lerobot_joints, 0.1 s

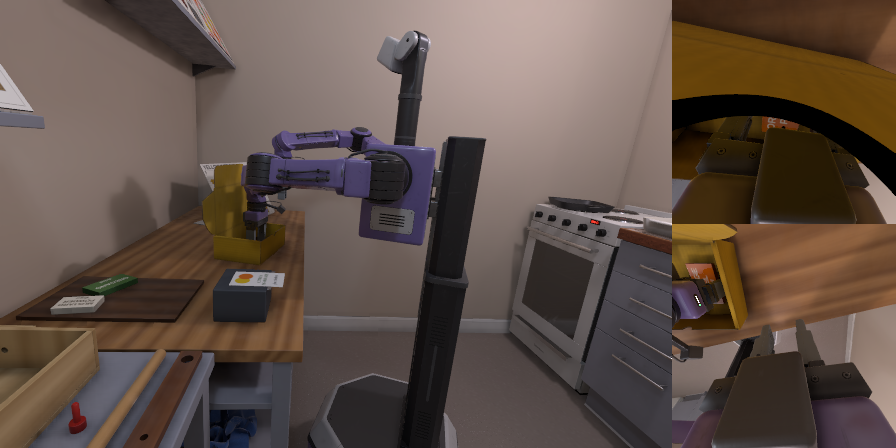R joints 120 43 62 95 -39 -98 58, 529 -207 171, 0 0 -100, 30 -95 0, 34. L joints 89 6 76 68 -59 -91 95, 539 -28 17, 0 0 -100, 11 -99 0, 78. Torso joints 680. Base. Camera -33 971 377, 26 -94 -23, -96 -28 7
{"right_j1.pos": 119.8, "right_j2.pos": 43.1, "right_j3.pos": 61.8, "right_j4.pos": 95.4, "right_j5.pos": -39.2, "right_j6.pos": -98.0, "right_j7.pos": 58.0, "right_grip.pos": 36, "left_j1.pos": 88.6, "left_j2.pos": 5.7, "left_j3.pos": 76.1, "left_j4.pos": 67.9, "left_j5.pos": -58.5, "left_j6.pos": -91.3, "left_j7.pos": 95.3, "left_grip.pos": 83, "t1.pos": 680.4, "forward.pos": 0.0, "left.pos": 0.0, "turn_left.pos": 0.0}

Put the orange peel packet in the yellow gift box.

{"right_j1.pos": 119.8, "right_j2.pos": 43.1, "right_j3.pos": 61.8, "right_j4.pos": 95.5, "right_j5.pos": -39.2, "right_j6.pos": -98.0, "right_j7.pos": 58.0, "right_grip.pos": 36, "left_j1.pos": 89.3, "left_j2.pos": 5.8, "left_j3.pos": 76.3, "left_j4.pos": 68.3, "left_j5.pos": -57.9, "left_j6.pos": -91.8, "left_j7.pos": 95.6, "left_grip.pos": 83, "t1.pos": 680.5, "forward.pos": 0.0, "left.pos": 0.0, "turn_left.pos": 0.0}
